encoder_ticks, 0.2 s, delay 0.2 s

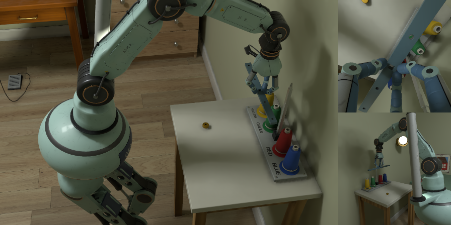R joints -17 22 86 -3 63 -1, 500 156 243, 1 0 -100, 94 33 1, 16, tips 0 -23 146, 8 10 142, -8 10 142. Torso joints 251. Base. Camera 405 -953 1198, -14 69 -71, 98 20 0
1850,2303,3023,2013,2761,2041,16,0,-23,146,8,10,142,-8,10,142,251,0,0,2048

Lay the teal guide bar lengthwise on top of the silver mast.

1861,2381,2756,2015,2969,2020,1,0,-8,140,2,1,137,-2,1,137,251,0,0,2048
